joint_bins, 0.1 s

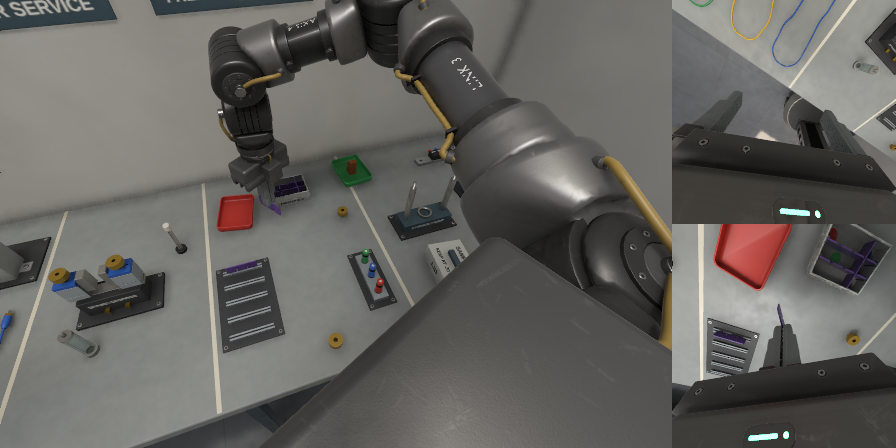R joints 106 27 -116 92 -71 13 -38, 566 -240 108, 0 0 -100, 21 -98 0, 1. L joints -39 135 41 112 -69 27 147, 471 388 244, 0 0 -100, 0 -100 0, 110. Torso joints 691. Base. Head -40 50. Camera 109 -49 583, 49 -41 -76, -64 -77 0

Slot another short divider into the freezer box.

126 129 127 117 127 130 131 0 128 128 128 128 128 128 128 255 129 128 128 128 128 128
